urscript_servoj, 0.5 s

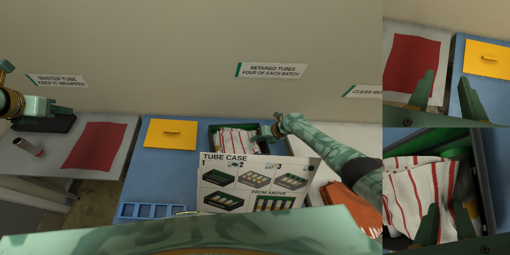R joints 31 38 -41 50 98 -64 7, 475 -364 83, 22 37 -90, -2 -92 -39, 22. L joints 32 80 -36 123 84 -70 50, 445 365 404, 57 -13 -82, -20 -98 1, 36. Torso joints 557. Base. Camera 90 -6 765, 58 -5 -81, -8 -100 0
servoj([0.5387, 0.6604, -0.7121, 0.8710, 1.7076, -1.1170, 0.1254]) # right
rq_move(205) # right
servoj([0.5653, 1.3974, -0.6208, 2.1416, 1.4602, -1.2298, 0.8804]) # left
rq_move(171) # left
set_torso([0.557])
set_base([0.000, 0.000, 0.0000])

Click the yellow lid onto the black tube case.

servoj([0.5364, 0.7137, -0.7038, 0.9390, 1.7298, -1.1590, 0.1711]) # right
servoj([0.5653, 1.3977, -0.6208, 2.1425, 1.4598, -1.2300, 0.8812]) # left
